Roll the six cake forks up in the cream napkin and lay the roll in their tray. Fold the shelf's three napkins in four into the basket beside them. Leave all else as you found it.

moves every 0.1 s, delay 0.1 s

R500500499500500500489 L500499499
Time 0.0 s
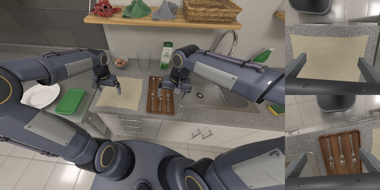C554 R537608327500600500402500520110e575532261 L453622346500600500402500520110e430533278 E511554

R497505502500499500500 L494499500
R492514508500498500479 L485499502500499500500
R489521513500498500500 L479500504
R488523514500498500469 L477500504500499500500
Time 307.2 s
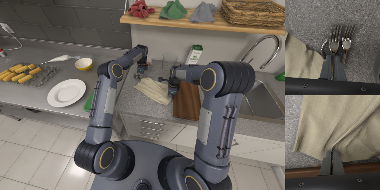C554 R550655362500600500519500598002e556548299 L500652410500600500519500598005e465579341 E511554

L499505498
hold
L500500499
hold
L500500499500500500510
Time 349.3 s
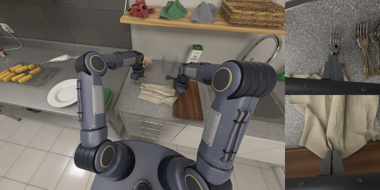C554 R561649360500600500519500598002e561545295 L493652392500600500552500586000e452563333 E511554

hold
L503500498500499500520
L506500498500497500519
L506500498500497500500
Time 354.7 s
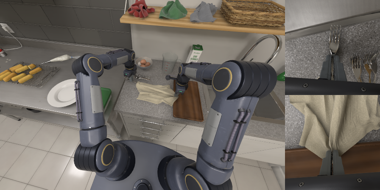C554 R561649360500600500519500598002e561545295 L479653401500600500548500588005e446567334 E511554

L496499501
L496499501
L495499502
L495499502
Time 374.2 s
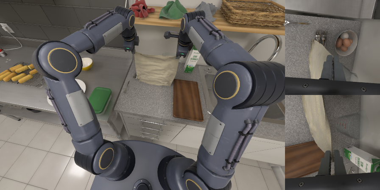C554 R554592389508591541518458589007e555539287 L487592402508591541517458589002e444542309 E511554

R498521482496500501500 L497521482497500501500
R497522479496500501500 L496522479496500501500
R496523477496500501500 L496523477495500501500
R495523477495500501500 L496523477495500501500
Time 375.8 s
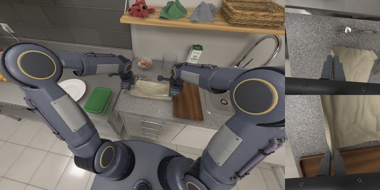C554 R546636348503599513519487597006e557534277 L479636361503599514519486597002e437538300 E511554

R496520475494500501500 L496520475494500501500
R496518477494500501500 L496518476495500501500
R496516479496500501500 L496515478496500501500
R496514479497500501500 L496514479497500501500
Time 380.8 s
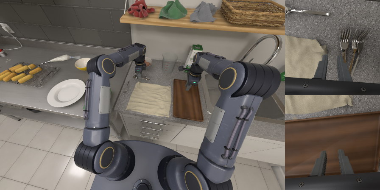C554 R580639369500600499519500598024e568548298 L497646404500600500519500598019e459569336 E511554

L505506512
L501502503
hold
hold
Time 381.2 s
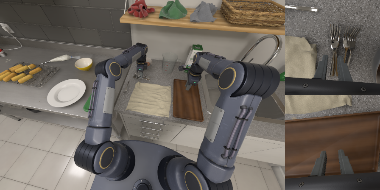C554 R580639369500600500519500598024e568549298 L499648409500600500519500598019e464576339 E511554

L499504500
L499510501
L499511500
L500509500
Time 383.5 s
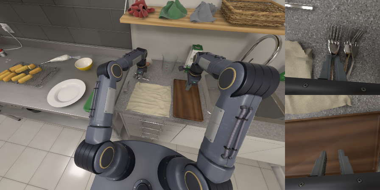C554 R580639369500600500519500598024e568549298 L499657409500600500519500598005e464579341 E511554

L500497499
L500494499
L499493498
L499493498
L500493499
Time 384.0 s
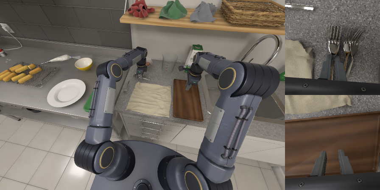C554 R580639369500600500519500598024e568549298 L499655409500600500519500598005e464579341 E511554

L500493499
hold
hold
hold
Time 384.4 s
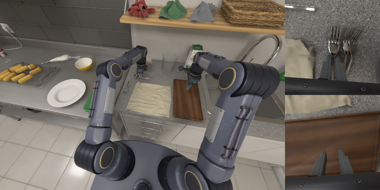C554 R580639369500600500519500598024e568549298 L499653409500600500519500598005e464578340 E511554

L503493491
L507488482
L510487476
L510492473
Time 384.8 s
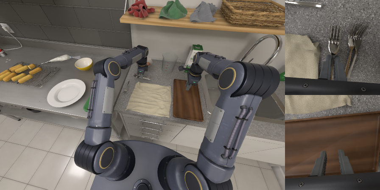C554 R580639369500600500519500598024e568549298 L501650405500600500519500598005e463574339 E511554

L513496468
L516498462
L520500455
L522500451
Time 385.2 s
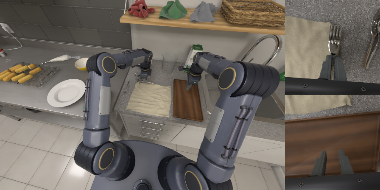C554 R580639369500600499519500598024e568549298 L507649390500600500519500598005e461564333 E511554

L522501452
L521502456
L516503465
L510503477
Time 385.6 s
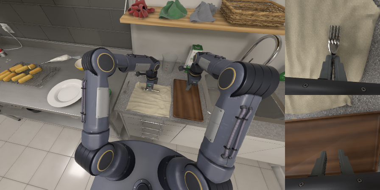C554 R580639369500600500519500598024e568549298 L516650372500600500519500598005e463555326 E511554

L505505488
L501506495
L499508499
L499508499
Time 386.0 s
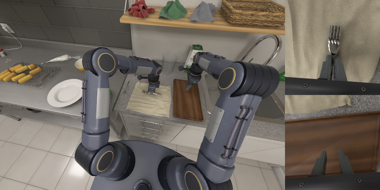C554 R580639369500600500519500598024e568549298 L518653367500600500519500598005e465554325 E511554

L500506499
L500504499
hold
L499500500
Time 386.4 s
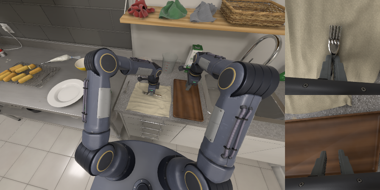C554 R580639369500600500519500598024e568549298 L518656367500600500519500598005e465556326 E511554

hold
hold
L500499499
hold
L500499499500500500510
L500499499500500500506
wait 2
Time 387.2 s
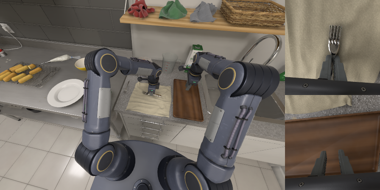C554 R580639369500600500519500598024e568549298 L518656367500600500519500598005e465556326 E511554

L499499499
hold
L499500499501500500503
hold
L500499499500500500500
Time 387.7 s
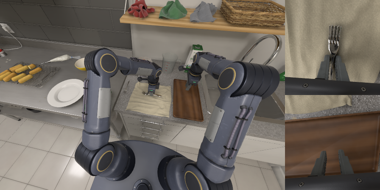C554 R580639369500600500519500598024e568549298 L518656367500600500519500598011e465556326 E511554

L500497499
L499495499
L499491499
L500488499
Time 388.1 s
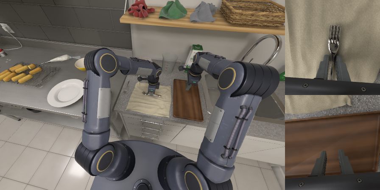C554 R580639369500600500519500598024e568549298 L518655367500600500519500598014e465555326 E511554

L500484499
L500483499
L500488499
hold
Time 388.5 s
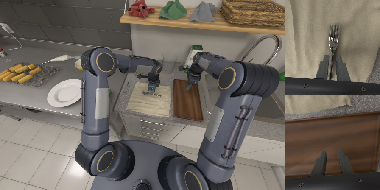C554 R580639369500600500519500598024e568549298 L518649367500600500519500598014e464553324 E511554

hold
L499500499
L498499502
L490497519
L482495538
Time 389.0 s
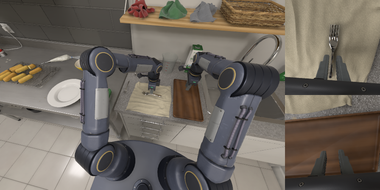C554 R580639369500600500519500598024e568549298 L518648368500600500519500598014e464553324 E511554

L478495545
L479496543
L481496541
L483497538
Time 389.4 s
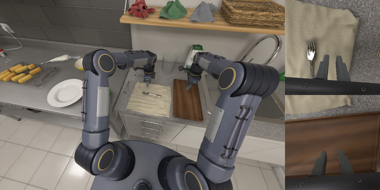C554 R580639369500600500519500598024e568549298 L510646385500600500519500598014e462559329 E511554

L485498535
L487499532
L490499529
L492499526
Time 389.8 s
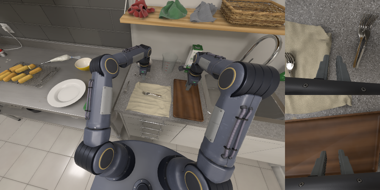C554 R580639369500600500519500598024e568549298 L504646400500600500519500598014e463568336 E511554

L494501523
L495504521
L497507518
L498508514
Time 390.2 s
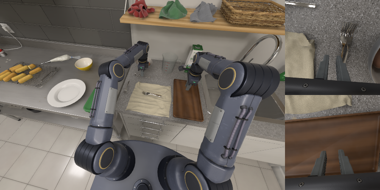C554 R580639369500600500519500598024e568549298 L501647411500600500519500598014e467579340 E511554

L499505508
hold
hold
hold
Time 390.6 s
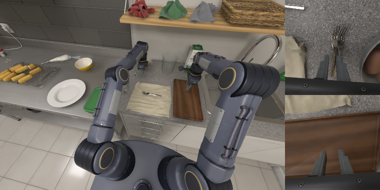C554 R580639369500600500519500598024e568549298 L500649415500600500519500598014e471586343 E511554

hold
L501503501501500500508
L502507503502500500516
L502508503503500500500
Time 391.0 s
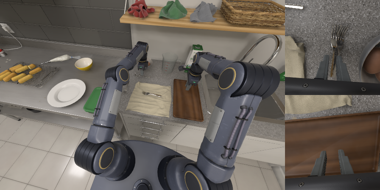C554 R580639369500600500519500598024e568549298 L501650416500600501519499598014e471586343 E511554

L501507501
L500506500501500499500
L499508499
L499507499
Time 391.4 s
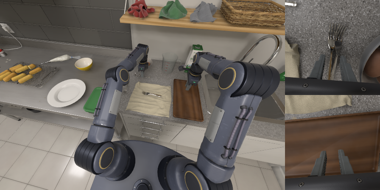C554 R580639369500600500519500598024e568549298 L501653417501600503519497598030e471587343 E511554

L500506498
L500505498
L499503498501500500495
L499501499
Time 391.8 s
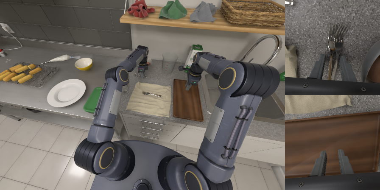C554 R580639369500600500519500598024e568549298 L501656417501600503519497598030e470588343 E511554

L499499498500500500491
L500500497499500500494
L500499497499500500494
L500499497499500500500
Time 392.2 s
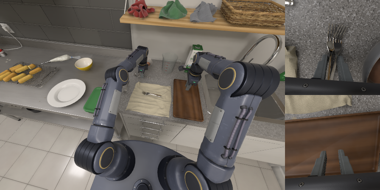C554 R580639369500600500519500598024e568549298 L501657417501600503519497598016e470588343 E511554

L499499498499500500495
L499499498
L499499497499500501497
hold
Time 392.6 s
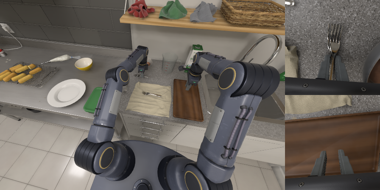C554 R580639369500600500519500598024e568549298 L501656417501600502519498598006e470589343 E511554

L500500497500500500497
L500500498500500500500
L499500498499500500500
hold
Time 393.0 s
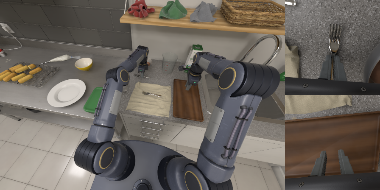C554 R580639369500600500519500598024e568549298 L501656416500600501519499598005e471589344 E511554

hold
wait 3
L499497497
L499495496
L499493496
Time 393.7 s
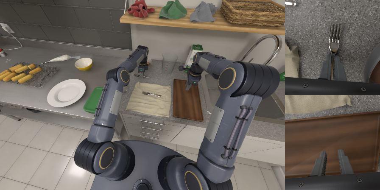C554 R580639369500600500519500598024e568549298 L501656416500600500519500598005e471589344 E511554

L500493497
L500493497
L500493497
L499495497
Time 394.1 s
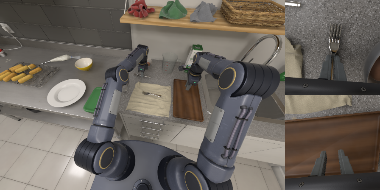C554 R580639369500600500519500598024e568549298 L501654415500600500519500598005e470587343 E511554

hold
hold
hold
L505491486
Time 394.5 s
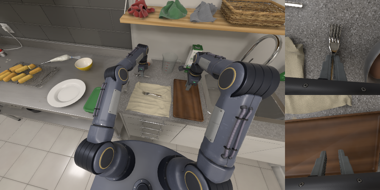C554 R580639369500600500519500598024e568549298 L501653415500600500519500598005e470586343 E511554

L509484474
R500499498 L511482467
L510489466
L512494463e490475487
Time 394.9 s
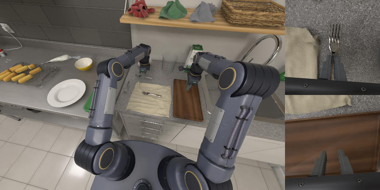C554 R580639369500600500519500598024e568548298 L505648405500600501519499598005e466574339 E511554

L513497459
L513499455
L514499452
L515500450
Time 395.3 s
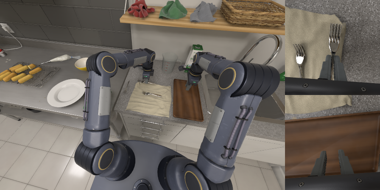C554 R580639369500600499519500598024e568549298 L510647387500600501519499598005e462562332 E511554

L513500452
L512500456
L510500461
L507501471
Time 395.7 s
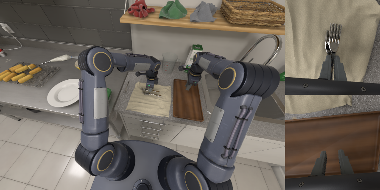C554 R580639369500600500519500598024e568549298 L516647368500600500519500598005e462553324 E511554

L505501482
L502503491
L501506496
L500509499
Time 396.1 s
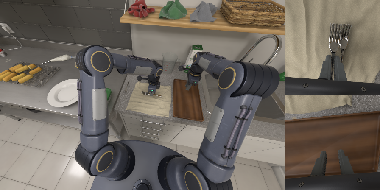C554 R580639369500600500519500598024e568549298 L518649361500600500519500598005e462551321 E511554

L499511499
L499511499
L499510499
L499507500
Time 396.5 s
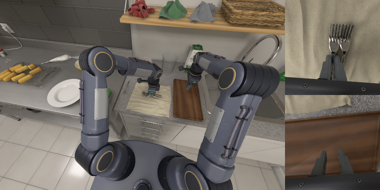C554 R580639369500600500519500598024e568549298 L518654361500600500519500598005e464552323 E511554

L500504500
L500502499
hold
L499500499
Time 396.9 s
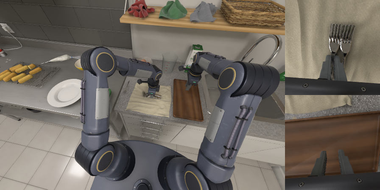C554 R580639369500600500519500598024e568549298 L518656361500600500519500598005e464553324 E511554

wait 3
L500499499500500500510
L500499499500500500507
hold
hold
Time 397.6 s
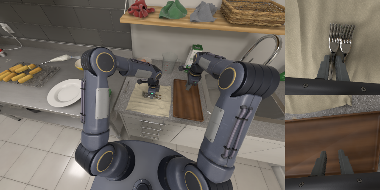C554 R580639369500600500519500598024e568549298 L518656361500600500519500598015e464553324 E511554

hold
L499497499
L499493499
L500489499
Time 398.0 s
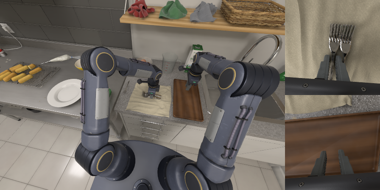C554 R580639369500600500519500598024e568549298 L518655361500600500519500598012e464553324 E511554

L500486499
L500483499
L500485499
L500492499
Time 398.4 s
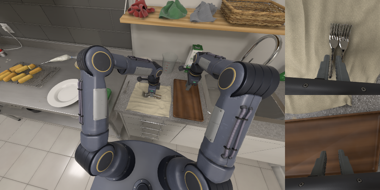C554 R580639369500600500519500598024e568549298 L518649361500600500519500598012e463551322 E511554

hold
hold
hold
L491500503500492500500
L482500508500484500500
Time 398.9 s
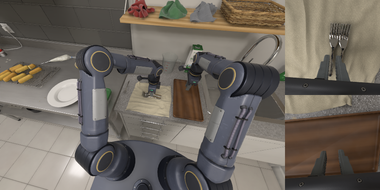C554 R580639369500600500519500598024e568549298 L518648361500600500519500598012e463550321 E511554

L478500510500480500500
L479500509500481500503
L479500509500481500500
L479500509500481500500
